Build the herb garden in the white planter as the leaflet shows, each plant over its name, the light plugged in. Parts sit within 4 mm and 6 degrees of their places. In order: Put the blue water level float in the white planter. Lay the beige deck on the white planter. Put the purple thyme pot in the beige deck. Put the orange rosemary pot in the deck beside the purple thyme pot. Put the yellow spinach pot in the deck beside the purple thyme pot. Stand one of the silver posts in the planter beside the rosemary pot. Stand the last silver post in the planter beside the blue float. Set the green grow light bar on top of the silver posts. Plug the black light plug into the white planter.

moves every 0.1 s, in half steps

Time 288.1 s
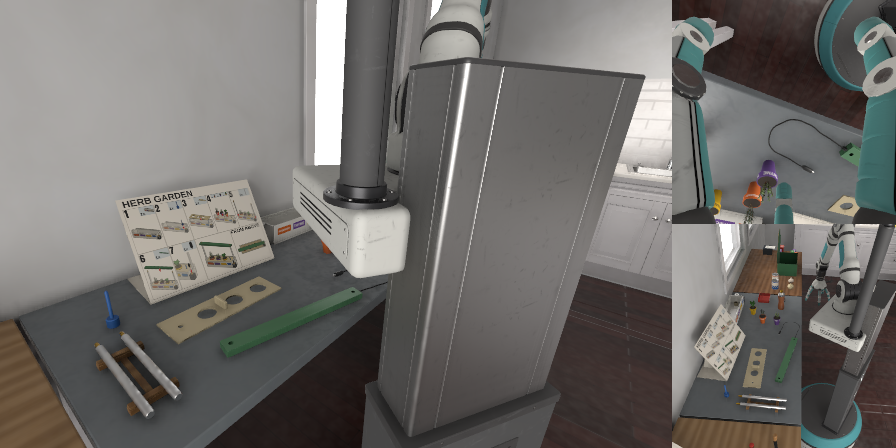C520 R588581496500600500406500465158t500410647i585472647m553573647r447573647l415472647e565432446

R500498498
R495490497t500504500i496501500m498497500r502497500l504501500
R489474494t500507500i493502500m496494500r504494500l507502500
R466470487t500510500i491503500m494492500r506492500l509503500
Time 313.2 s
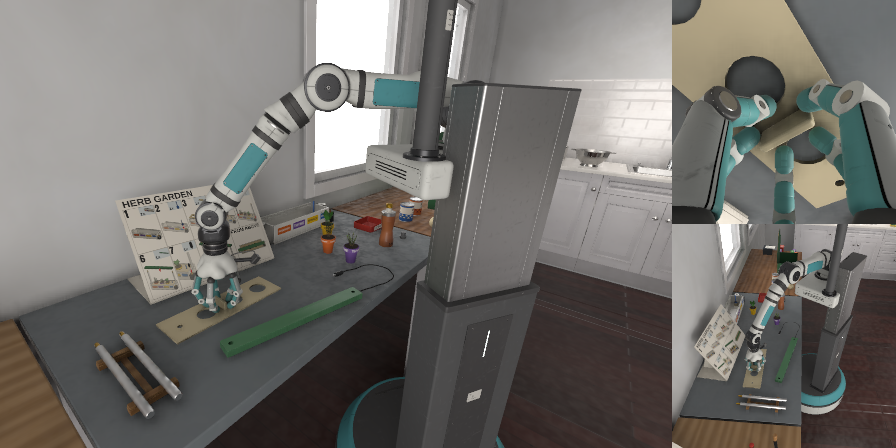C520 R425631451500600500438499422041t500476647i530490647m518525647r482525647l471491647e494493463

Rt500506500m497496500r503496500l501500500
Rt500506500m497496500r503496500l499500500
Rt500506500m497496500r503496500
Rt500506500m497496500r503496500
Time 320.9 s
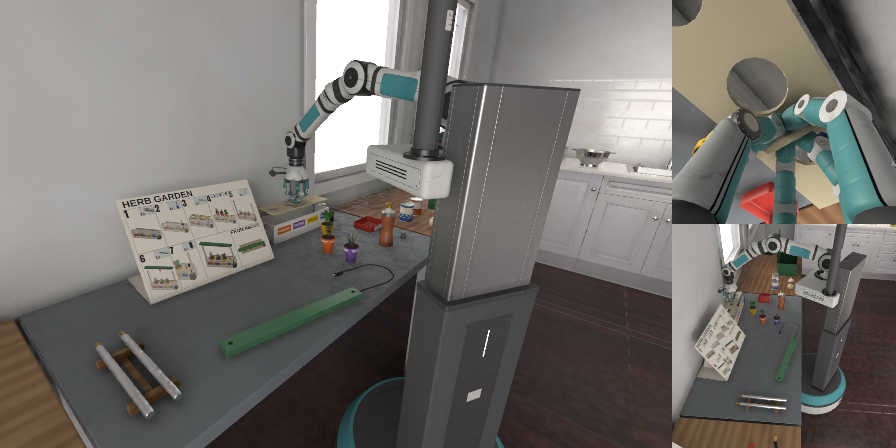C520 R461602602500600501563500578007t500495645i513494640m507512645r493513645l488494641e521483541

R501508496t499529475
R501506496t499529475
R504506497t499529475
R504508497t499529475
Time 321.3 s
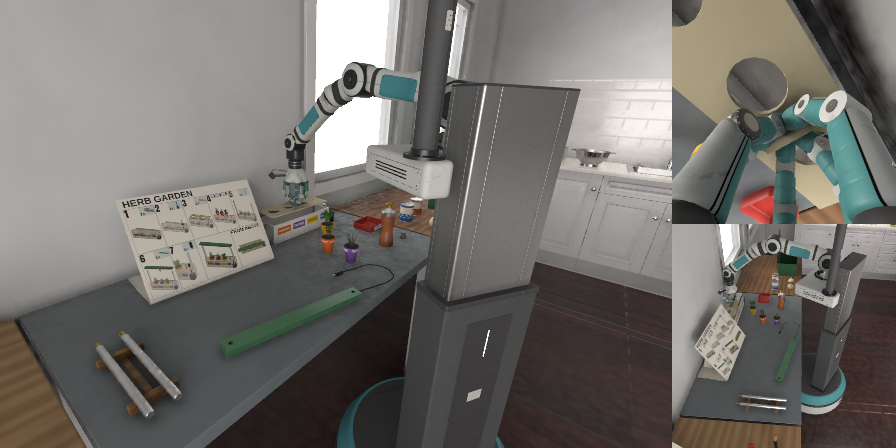C520 R461605602500600501563499578007t500495645i513494640m507512645r493513645l488494641e521484541

R504508499t499529475
R502508500t498529475
R502506500t498529475
R504508497t498529475
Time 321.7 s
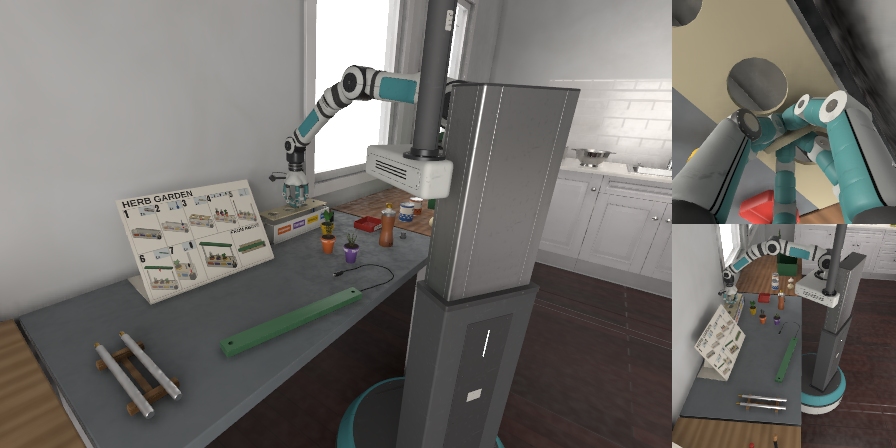C520 R461607602500600501563499578007t500495645i513494640m507512645r493513645l488494641e520486541

R504508497t498529475
R502508498t498529475
R502506500t498529475
R504506499t498529475
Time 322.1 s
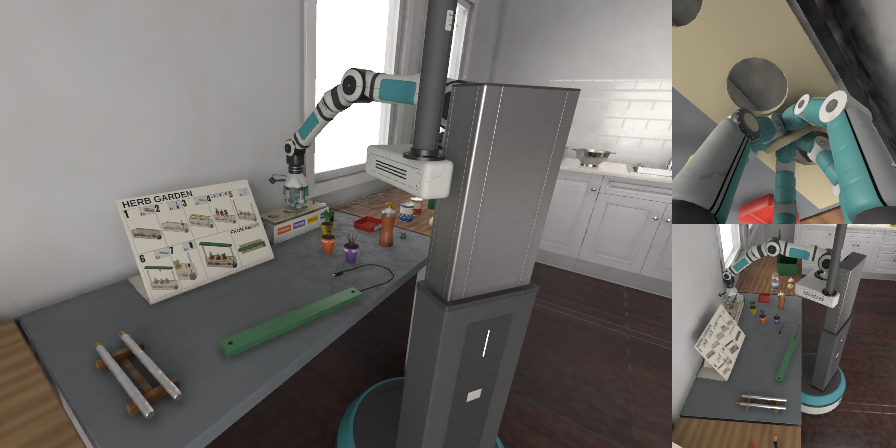C520 R461610602500600501563499578007t500495645i513494640m507512645r493513645l488494641e520488541

R504508497t498529475
R502508498t498529475
R502508498t498529475
R504506499t498529475
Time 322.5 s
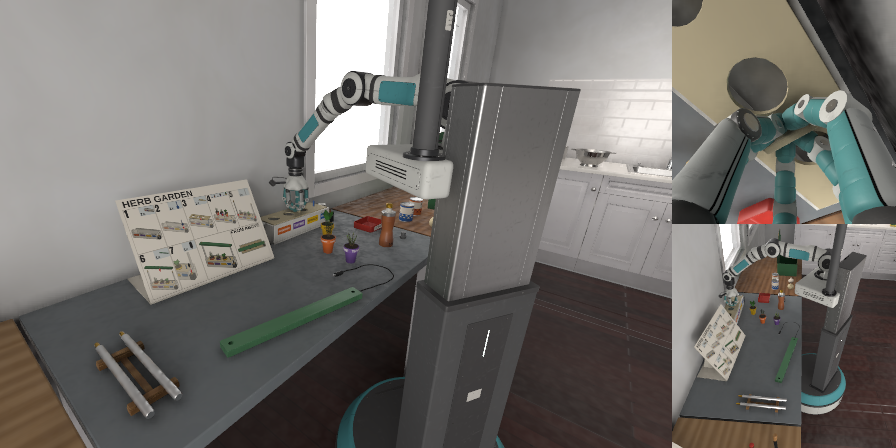C520 R461612602500600501563499578007t500495645i513494640m507512645r493513645l488494641e520490541

R504506499t498529475
R502506498t498529475
R502506498t498529475
Rt498529475
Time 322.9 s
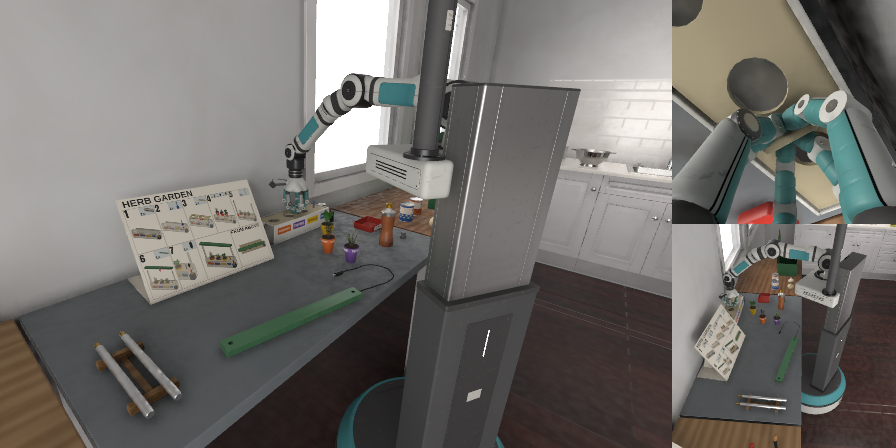C520 R461614602500600501563499578007t500495645i513494640m507512645r493512645l488494641e520492541

Rt498529475
Rt498529475
Rt498529475
R502496500t498529475
Rt498529475
Rt498529475
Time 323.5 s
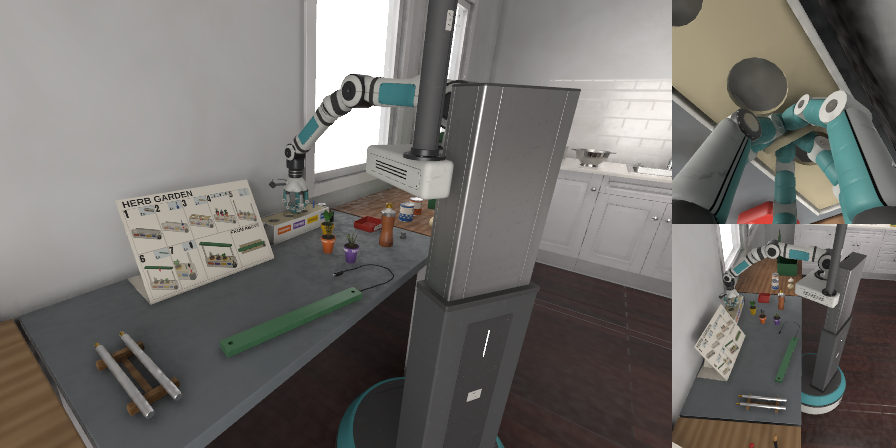C520 R461614602500600501563499578007t500495645i513494640m507512645r493512645l488494641e520492541

Rt498529475
Rt498529475
Rt498529475
Rt498529475
Rt498529475
R502498498t499521484i502509500m489471477r509472478l501514497
R502500498t500507496i501503500m497491495r503491495l500504499
R501502496t500499500i501500500m499500500r501500500l499500500
Rm501500500r500500499l498500500
Rt500499499i501500500m501499499r500499499
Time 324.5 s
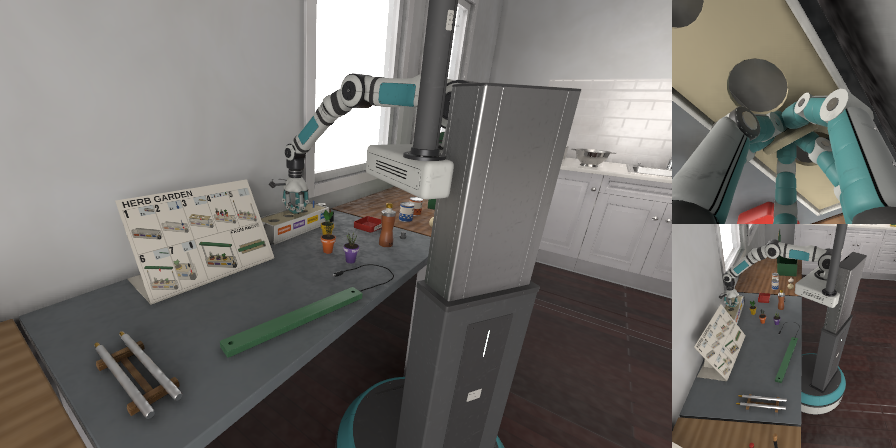C520 R461614602500600501563499578011t500493646i514493640m507515646r492515646l487493641e520492541

Ri501500500m501499499r499499499l498500500
R504502497t500497500i503500501m502501500r498501500l497500501
Rt500490501i510498503m506505500r494505500l489498503
Rt500483502i517497505m510509501r490509501l481496505
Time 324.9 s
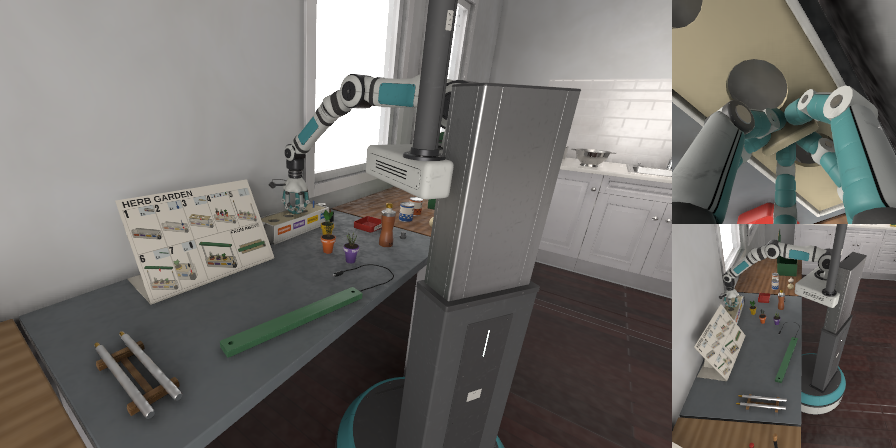C520 R461614602500600501563499578020t500487645i520491642m510517645r489517645l480492643e520492541

Rt500478501i521496504m513513500r487513500l479496504
Rt500481501i519496503m512513501r486515501l483496503
Rt500487500i516496502m511513501r486517500l484496502
Rt500490500i514496501m506509501r492512500l482494501
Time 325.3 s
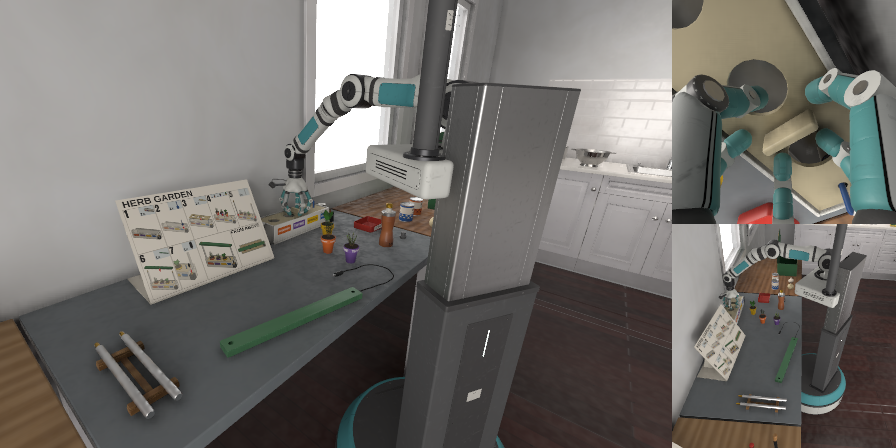C520 R461614602500600501563499578059t500465647i539487646m523530646r475532646l463488645e520492541

Rt500491500i516495500m505507500r494510500l479493500
Rt500492500i516495500m503505500r499503501l479494500
Ri513495500r502499501l484495500
Rt500498500i513496500m500501500r503497501l484496500
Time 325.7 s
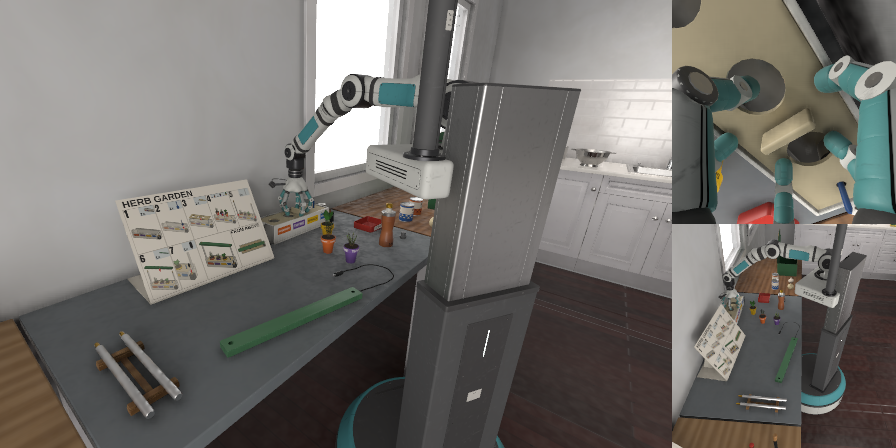C520 R461614602500600501563499578077t500455647i550483646m528538646r472539646l450483645e520492541

Ri513497500m499499500
R503504495i513497500r501498500l485497501
R503504493i513498501
R503502493i514498501
R503492492l485497501
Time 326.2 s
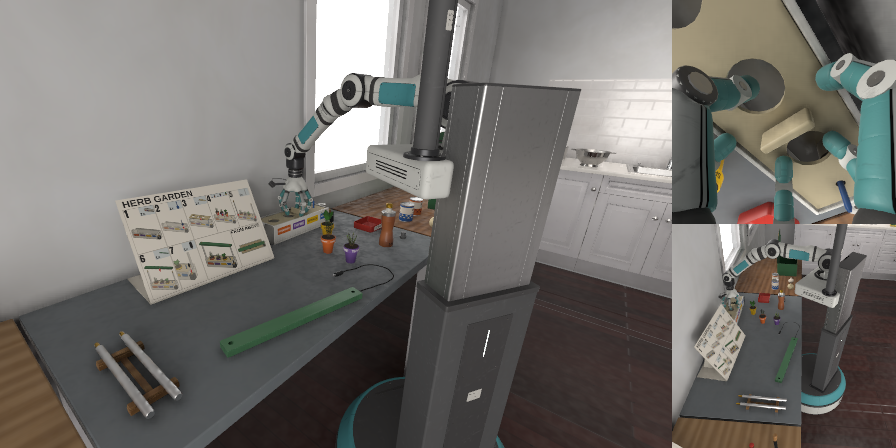C520 R460613602500600501563500578074t500455647i551482646m527537646r473537647l449483645e520492541

R504480487i514498501l486498501
R504470473i500501500l496500501
R502462457i491502500l510503500
R499468437i488502500l513503500
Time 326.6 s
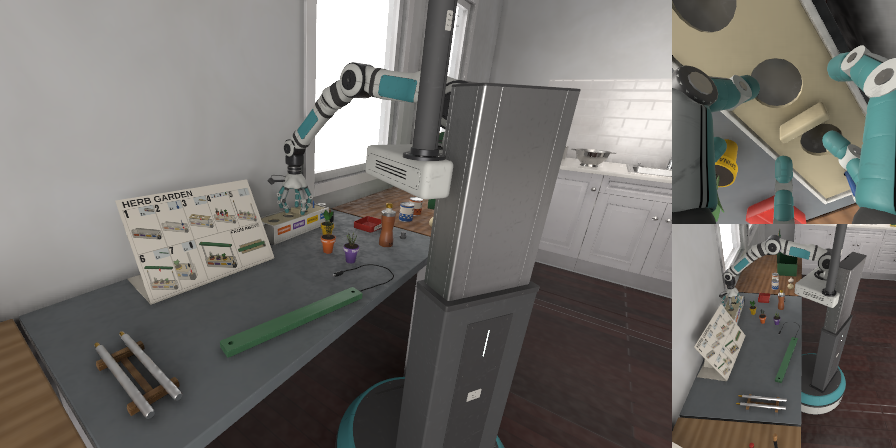C520 R460608596500600501563499578074t500455647i559482647m527537646r473536647l439482647e519483539

R499476425i491502500l512503500
R501480425i494502500l508502500
R500484433i496501500l505501500
R501488451i496501500l504501500
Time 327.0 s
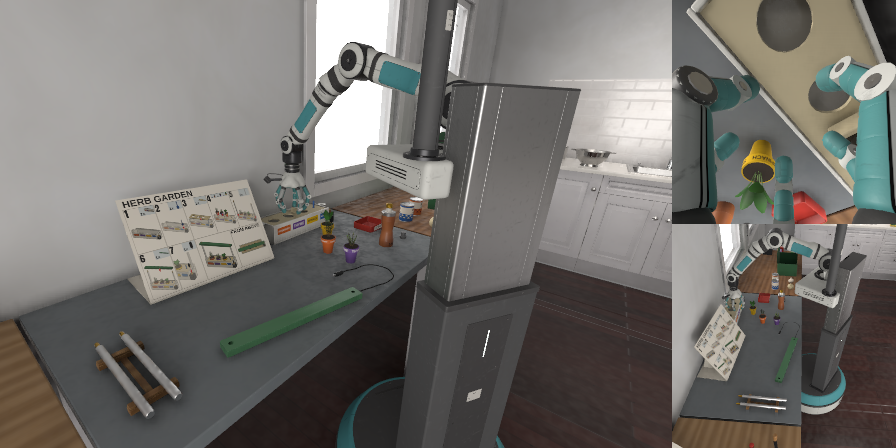C520 R460604580500600501563499578074t500455647i550484647m527537646r473536647l451484647e517471532

R501492467500502500500l503501500
R502494484i497501500l503501500
Ri497501500l503501500
R504498499i497501500l503501500
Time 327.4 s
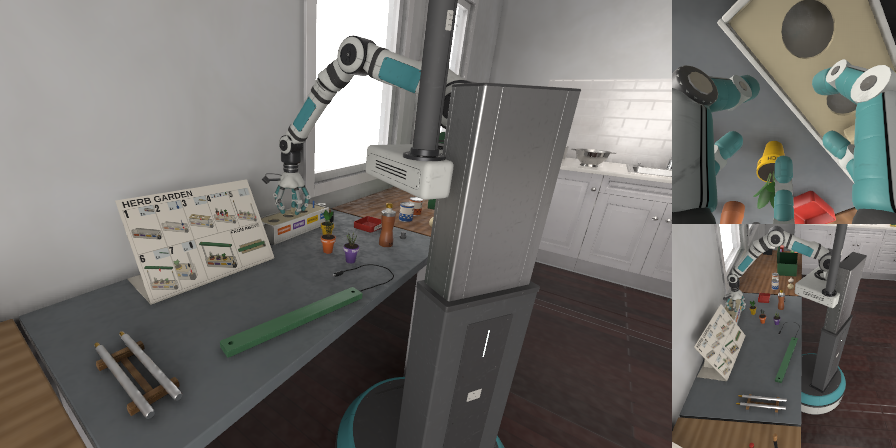C520 R459603576500600501564499577074t500455647i547485647m527537646r473536647l455485647e517468530

Ri497501500
Ri497501500
hold
Rt500497501i503499501m502502501r499502501l496499501
Rt500485503i519494502m508511503r492512503l481494503
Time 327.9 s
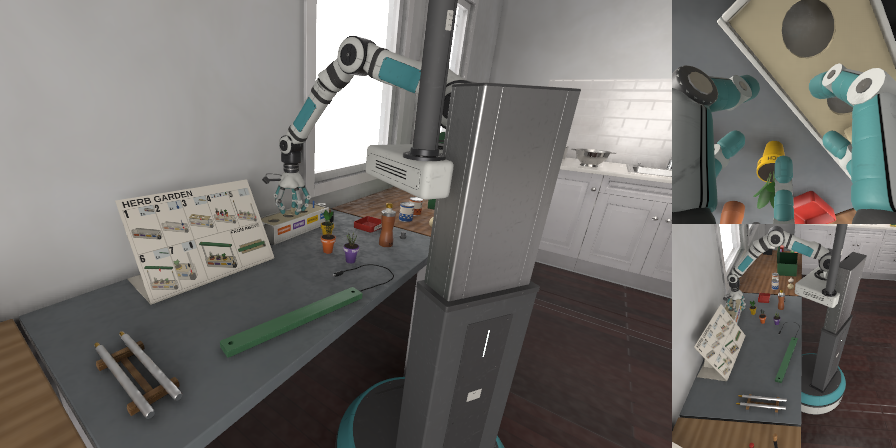C520 R460603576500600501564499577075t500455647i544486647m527537646r473537647l457486647e517468530

Rt500471503i545485497m518524503r483524503l455485498
Rt500465500i557482487m522530500r480528500l443481486
Rt500471497i548485481m518525497r482525497l453485481
Ri521493488
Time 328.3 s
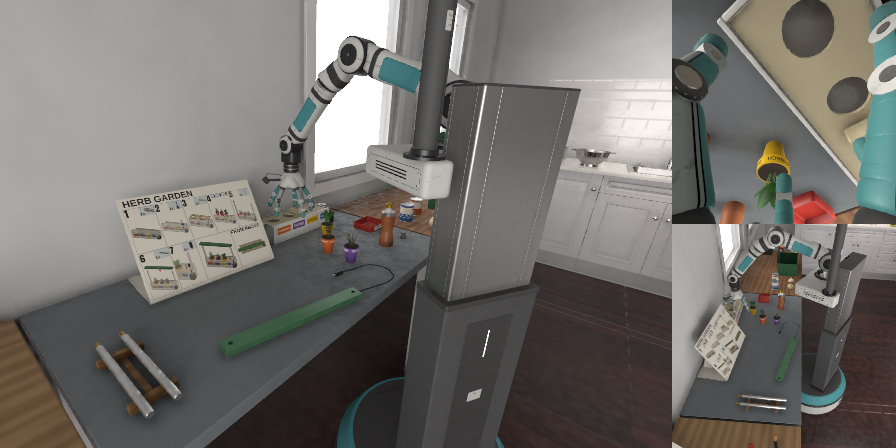C520 R460603576500600501564499577140t500421649i595469643m546563650r455562650l406469643e517468530

Rt500493498i509497493l489496491
Ri506498494l495498495
Rt500500499r500500499
R504486497t500509500m498497500r502497500
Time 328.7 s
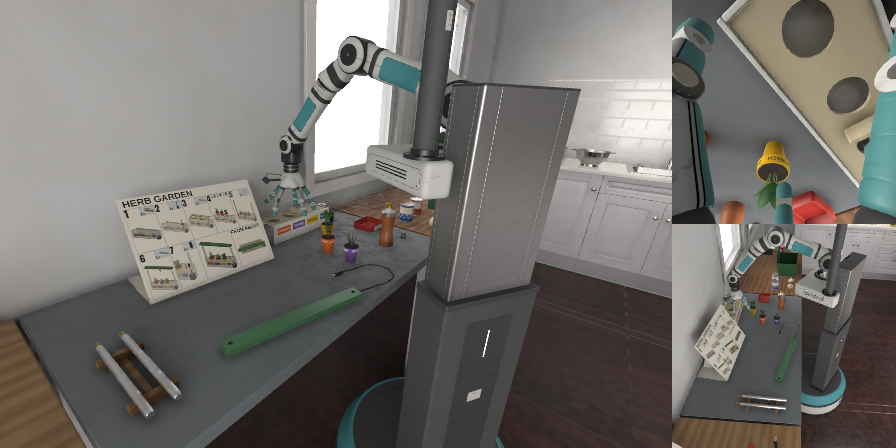C520 R460603576500600501564499577158t500410647i610464632m553572647r448572647l390464632e517468530

R507470495t500512500m496494500r504494500
R523462480500498500500t500512500m494492500r505493500
R545462463500496500500t500508499m494492499r506492499
R565470448500494500500t500505499m494492499r506492499
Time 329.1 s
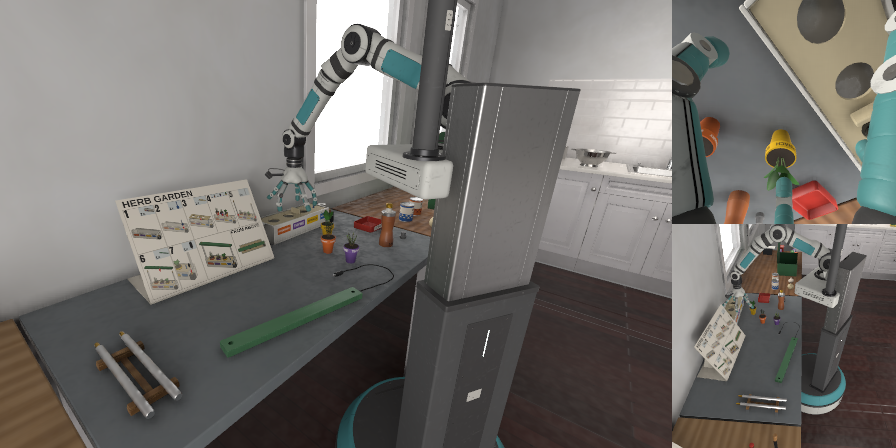C520 R464596572500600501562499578139t500425647i609465633m546563647r454564647l390464632e520459527

R578478438498494500500t500504500m494492500r506492500
R583486433498494500500t500504500m494492500r506492500
R583492431500494498500t500506500m494491500r506491500
R583494431500494498500t500507500m493491500r507491500
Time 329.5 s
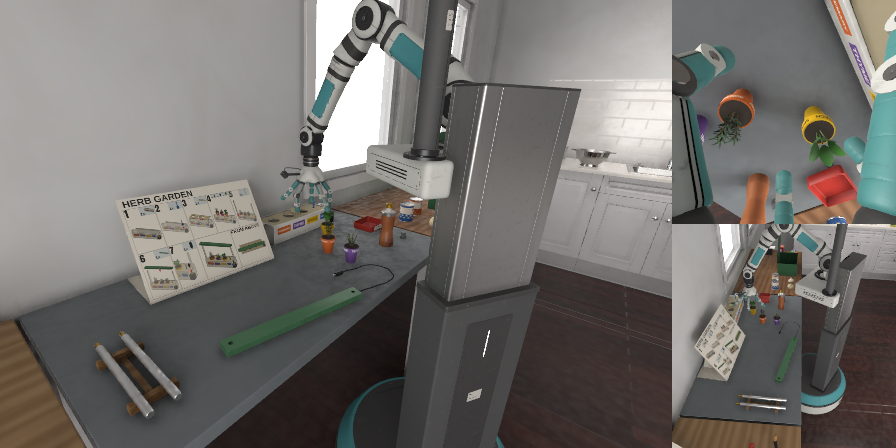C520 R482593558500600501559499581118t500431646i609465633m539553647r461554647l390464632e527446522

R583496431498494500500t500507500m493491500r507491500
R585498433498494500500t500507500m497496500r503496500
R585500433498494498500t500508500m497496500r503496500
R583502433500494498500t500508500m498497500r502497500
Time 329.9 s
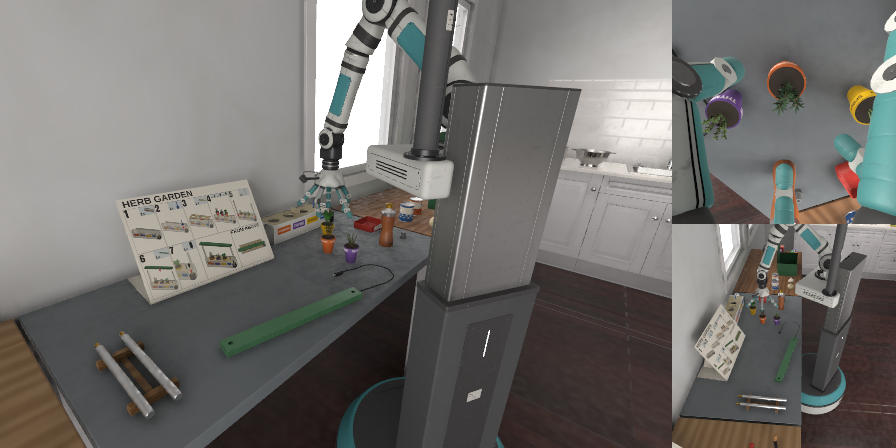C520 R497593545499600501555500583101t500439646i609465633m534546647r467547647l390464632e533437517

R581504432500494500500t500500501i504499496m497496500r503496500l497499497
R576512436498494500500t500510499i502499498m492489498r508489498l499500499
R567524448498494498500t500503500i504498496m500499500r500499500l497499497
R547532465t500508499i503499497m498497500r502496500l498499498
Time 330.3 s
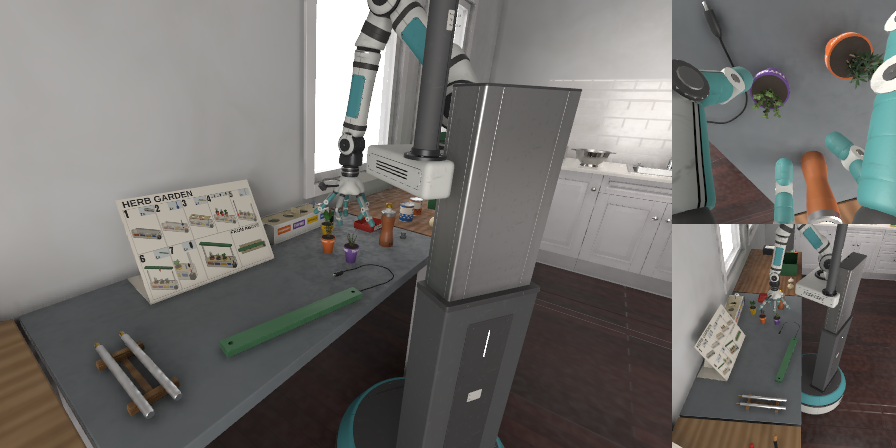C520 R514595530500600500551500586083t500447646i608465633m528539646r472539646l391465633e534434515

R524534482500498500500t500498501m503505501r496505501
R509524493500498500500t500498500i504499496l496499496
R502510498i504499496
Rt500499500
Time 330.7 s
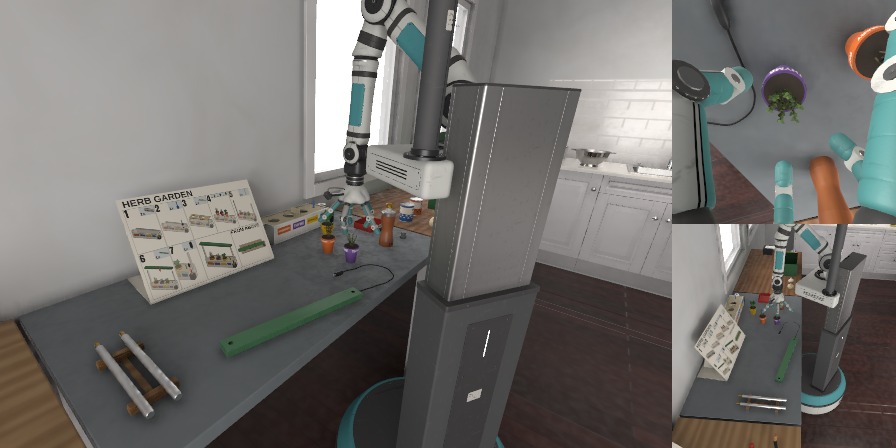C520 R518602527500600500549500587090t500447646i609465633m531543647r469543647l390464632e531438517

hold
Rm500499500r501500500l497499497
R502506500t500504500m498496500r503497500
R502518500t500505500m497496500r503496500
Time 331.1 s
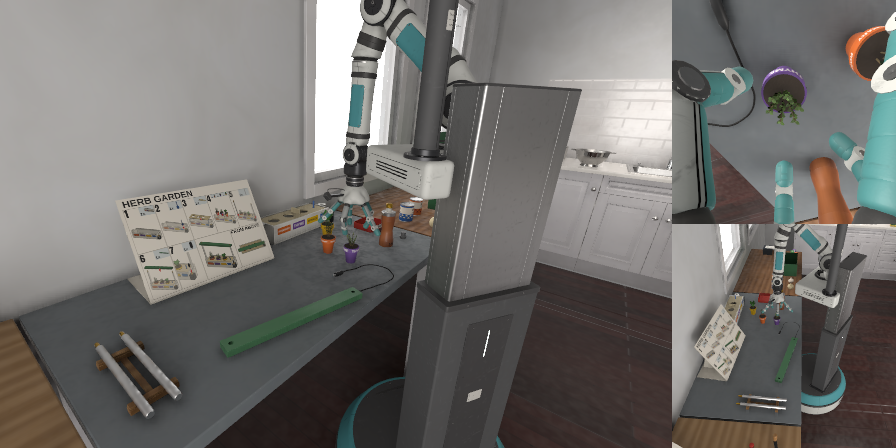C520 R518603527500600500550500587087t500449647i609465633m530541647r470542647l390464632e531439518

R504534499t500505500m497496500r503496500
R504544499t500505500m497496500r503496500
R502544500t500505500m497496500r503495500
R502536500t500505500m497495500r503495500
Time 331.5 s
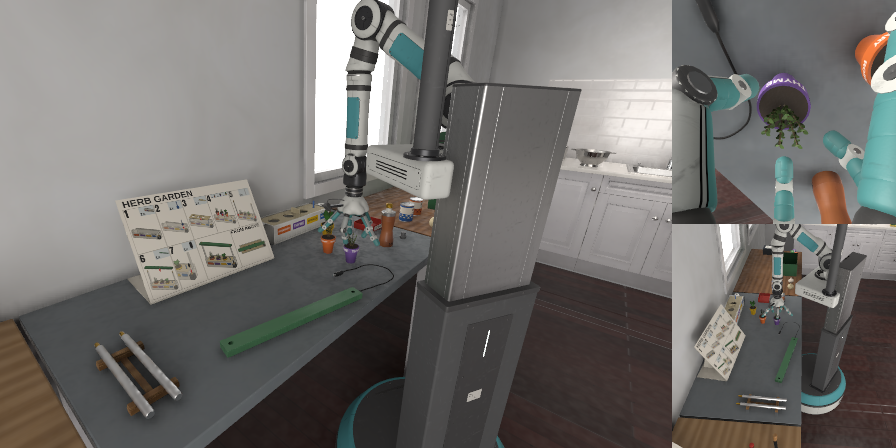C520 R518611527500600500550500587076t500454647i609465633m527537647r473538647l390464632e525447522

R504532499t500505500m497495500r503495500
R504530497t500505500m497495500r503495500
R502528498t500505500m496496500r503495500
R502524500t500505500m496496500r504495500
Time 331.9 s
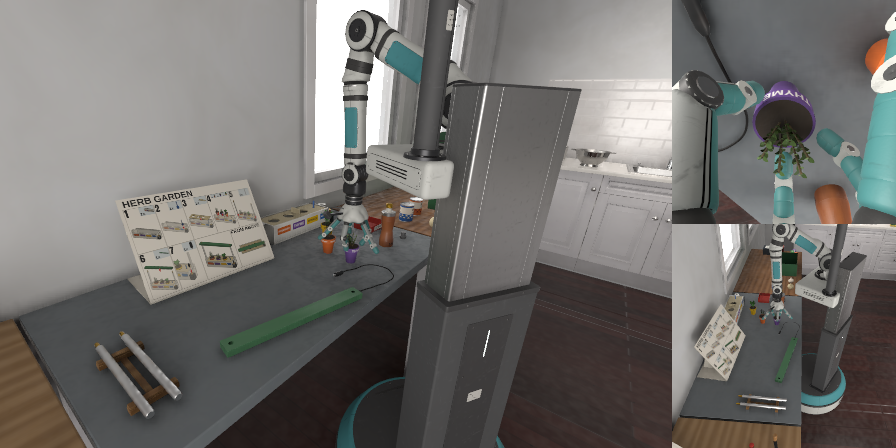C520 R518619527500600500550500587061t500461647i609465633m523531647r477531647l390464632e522454525

R502516500t500505500m496495500r504496500
Rt500505500m497495500r504495500
Rt500505500m497495500r503495500
Rt500501499m499499499r501499499
Rt500505498i503499497m497496498r503497498l498499498
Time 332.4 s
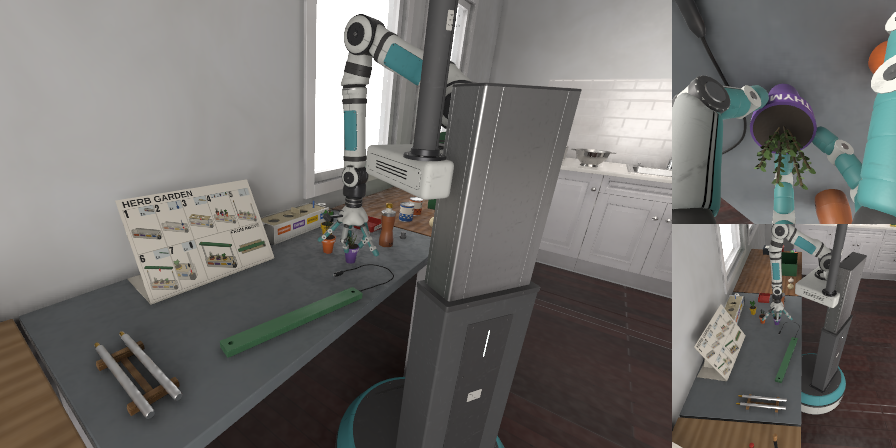C520 R518621527500600500550500587053t500465647i609465633m520527647r480528647l390464632e521456525

Rt500509497i500499500m495494497r505494497l501500501
Rt500511496i497501503m494492497r506492497l504501504
Ri495502504r505492497l506502505
Ri494502505l507502505
Ri495502504l506502504
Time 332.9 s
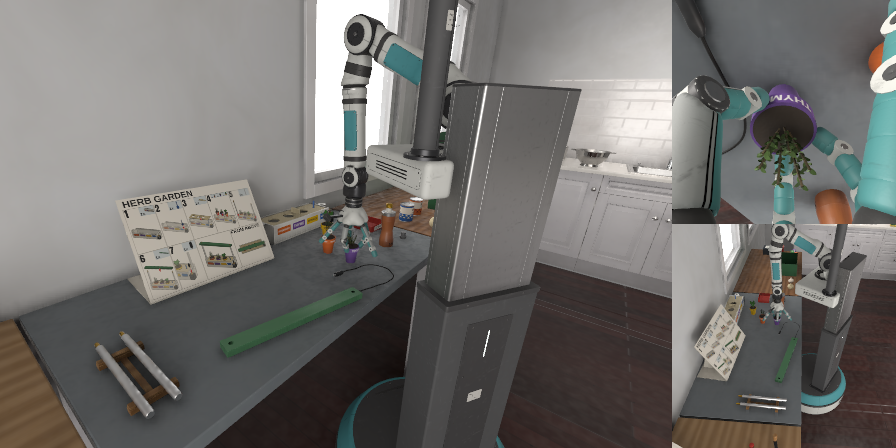C520 R518621527500600500550500587051t500467646i603466637m519527647r480527647l397466638e521456525

Ri495502503l506502504
R502490500i497501502l506502504
R502476500i498500501l507502504
R504456497i496501502
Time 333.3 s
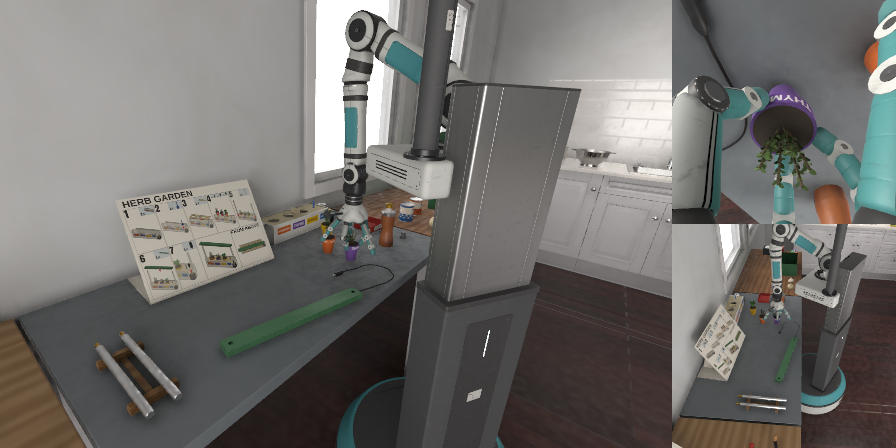C520 R518617527500600500550500587051t500467646i599468640m519527647r480527647l405469642e522454525

R504438499
R500422502500498500500i496501502l504502502
R495408507i496502502
R486404514500492500500i496502502l504501502
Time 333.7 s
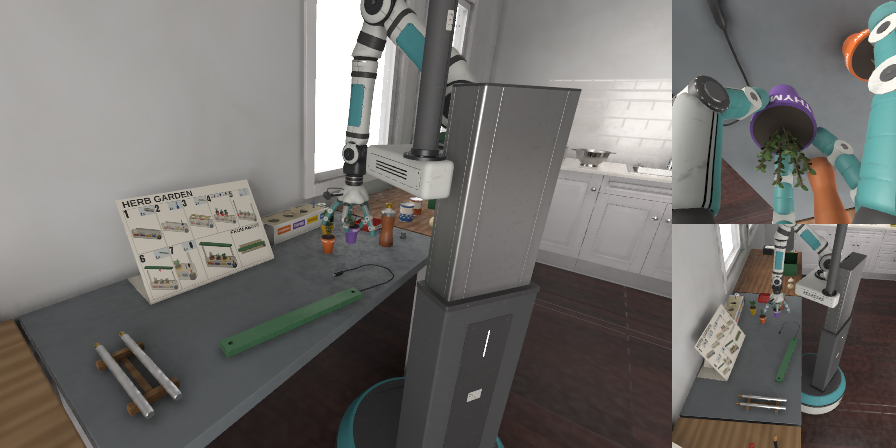C520 R518602528500600500549500587051t500467646i594469643m519527647r480527647l408470644e531439518

R477406526500482500500i496502502
R463416540500470500500i496501502
R450432556500460500500
R439450566500456500500
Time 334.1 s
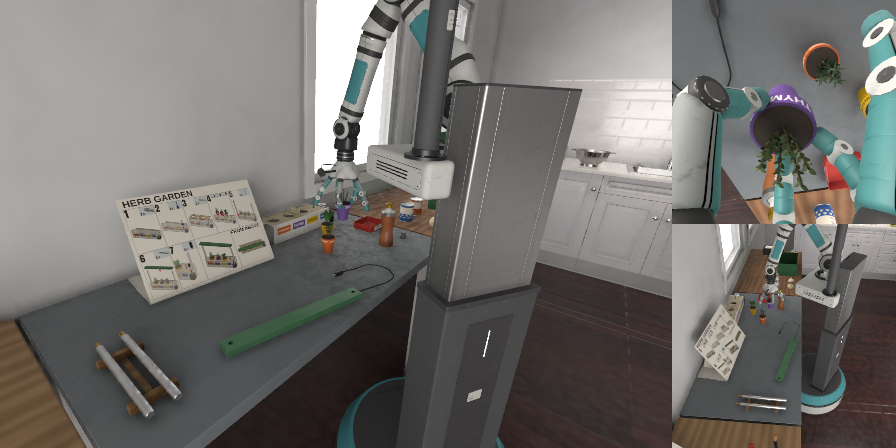C520 R508583538500600500525500597051t500467646i590471645m519527647r480527647l411471645e542428511

R432468571500454500500
R430482575500452500500
R430492575500450500500
R430498575500450500500
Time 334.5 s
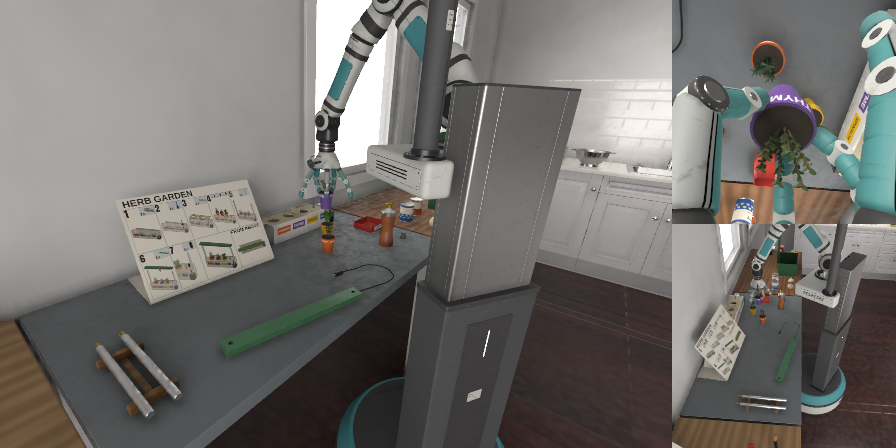C520 R494579553500600500492500600051t500467646i589471645m519527647r480527647l411471645e538432516

R430504575500452500500
R430508575500452502500
R430512573500452502500
R432516573502450502500
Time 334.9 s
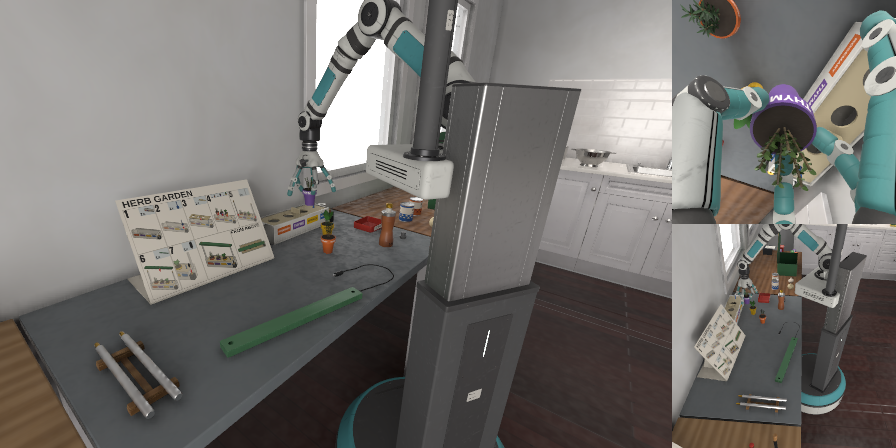C520 R478581570500600499456501590051t500467646i589471645m519527647r480527647l411471645e530444524

R432522573502450502500
R432526573500448502500
R434530570500446502500
R441536563502448502500
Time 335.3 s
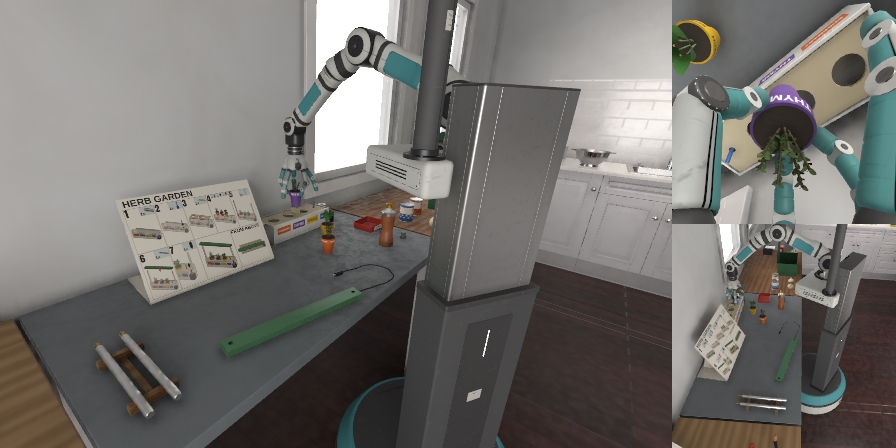C520 R463588586501600499425501566051t500467646i589471645m519527647r480527647l411471645e522462532

R451544552502454502500
R467544535502466502500
R486538516
R498526502500496502500
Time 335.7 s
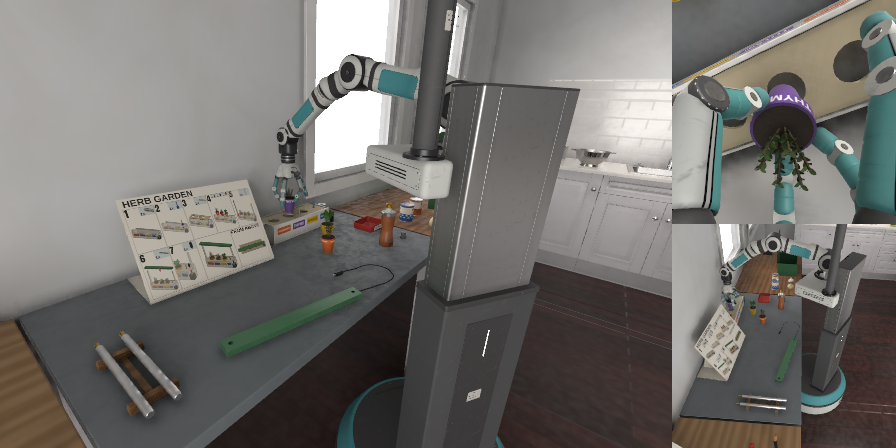C520 R455599595501600499411501545051t500467646i589471645m519527647r480527647l411471645e518479537

hold
hold
hold
hold
R502508498502500502500
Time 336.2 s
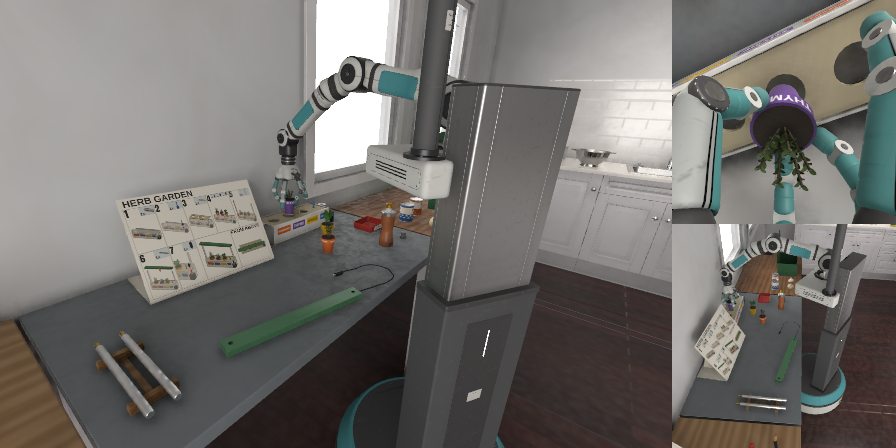C520 R455599594500600499410500545051t500467646i589471645m519527647r480527647l411471645e518480537

R499518496
R499526496
R502528498
R504528497
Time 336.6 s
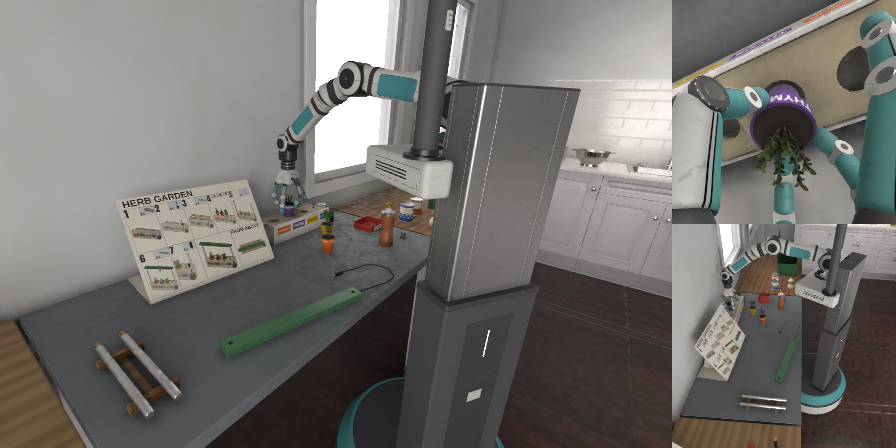C520 R454604594500600500410500544051t500467646i589471645m519527647r480527647l411471645e517484537

R504528497m494493496r506493497
R502526500
R502524500
R502516500
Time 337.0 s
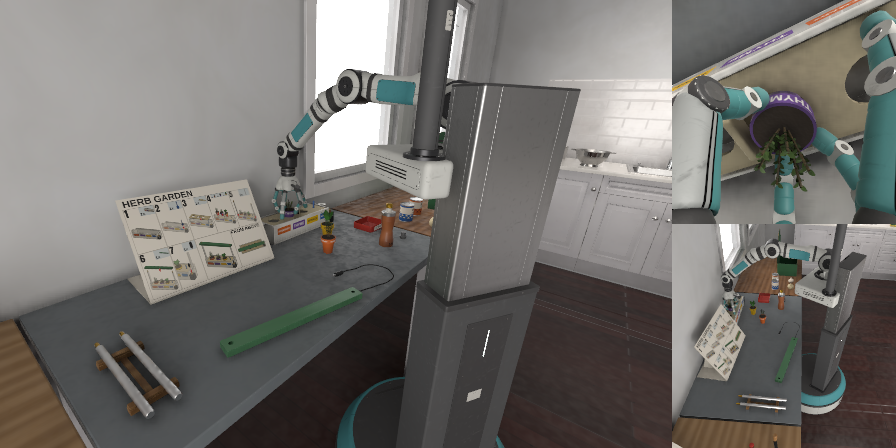C520 R454611594500600500410500544051t500467646i589471645m519527646r480527647l411471645e516490538

R504510497
R502502500
hold
hold
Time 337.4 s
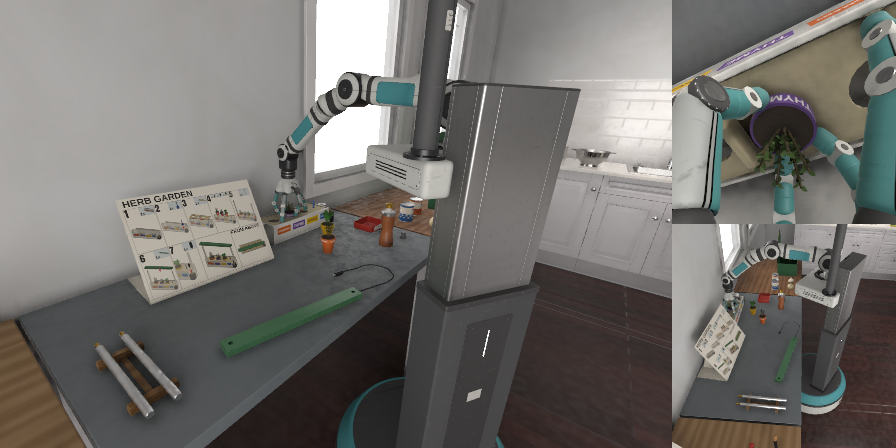C520 R454613594500600500410500544051t500467646i589471645m519527646r480527647l411471645e516491538

hold
Rt500505499m497496499r503496499
R504496497t500499500m500499500r500499500
R504494497m500501500r500501500
R502492498m500501500r500501500
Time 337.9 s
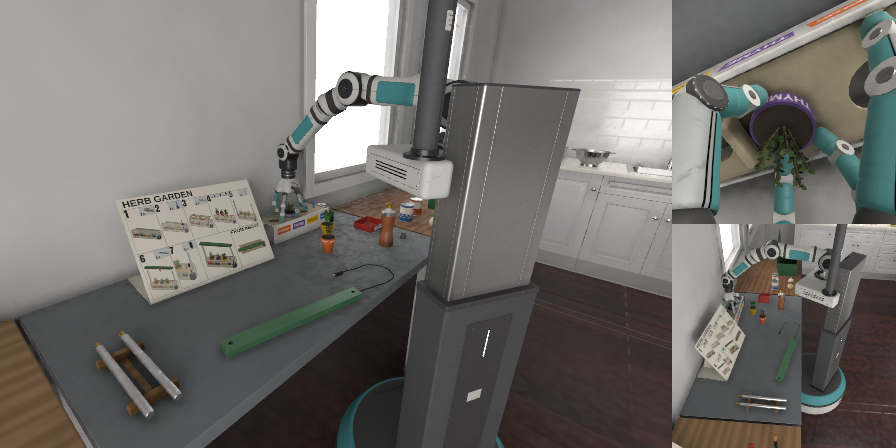C520 R454613594500600500410500544054t500465647i589471645m520528647r480528647l411471645e516491538

R502480500t500500499m500501500r499501500
R502466500t500499500m501501500r499501500
R504458499t500495500i502499499m503504500r497504500l498500499
R506456497t500492500i512496493m505507499r495507499l488496493
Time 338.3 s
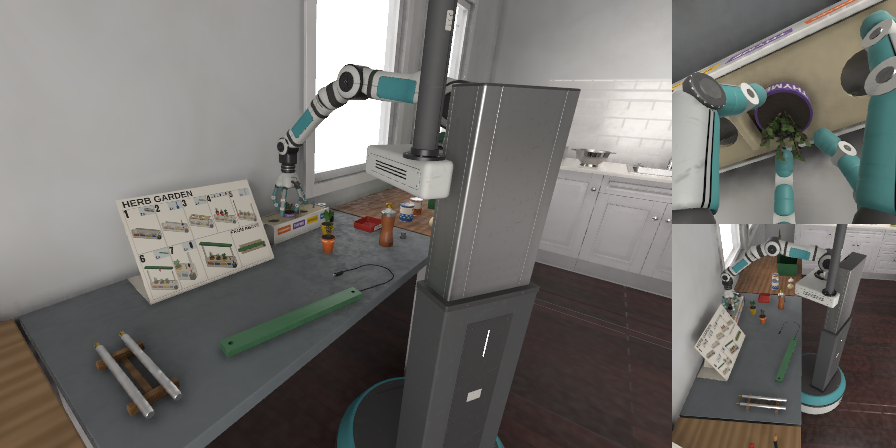C520 R454606594499600500410499544060t500462647i590471645m522530647r478531647l410470645e517486537

R504444497t500490500i515495491m507509500r494508500l483495489
R507432493t500489500i515495490m507509500r493509500l483495488
R523424478500502498500t500490500i512496491m507509500r494509500l489496492
R539424462i509497493l493498495
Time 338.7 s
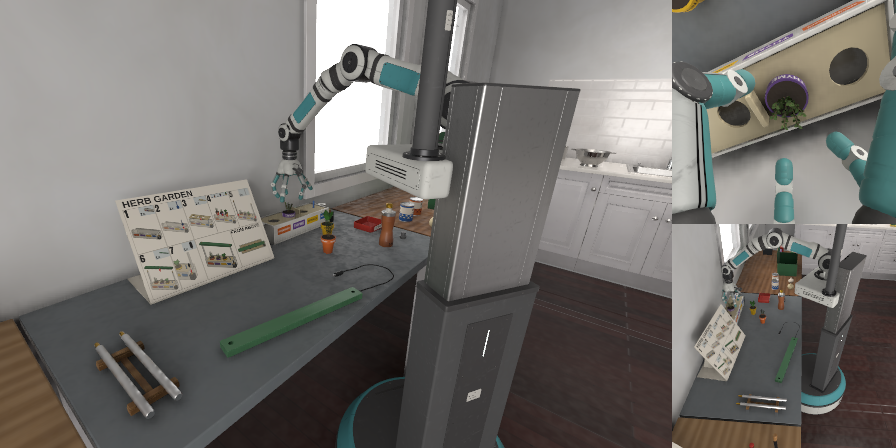C520 R457591591500600500411500545086t500449646i608465633m530541647r470541647l391464632e519473535

R553436448500504500500i506498495l496499496
R563454436500508500500
R571470431500510500500l498499498
R572482429498510500500l498499498
